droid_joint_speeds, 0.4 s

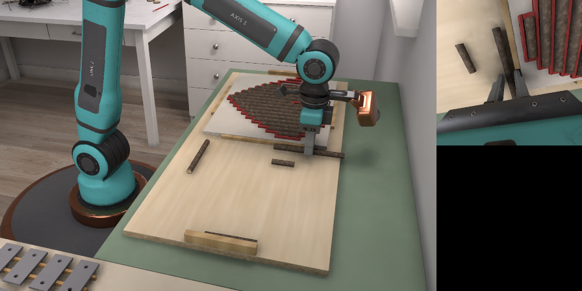R joints 25 8 110 0 62 -4, 640 -263 32, 0 0 -100, 35 94 0, 22. Camera 372 -1155 603, 4 85 -52, 100 -6 -2

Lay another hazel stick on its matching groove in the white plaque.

[-0.01, 0.00, 0.01, -0.02, -0.01, -0.01, 0.99]
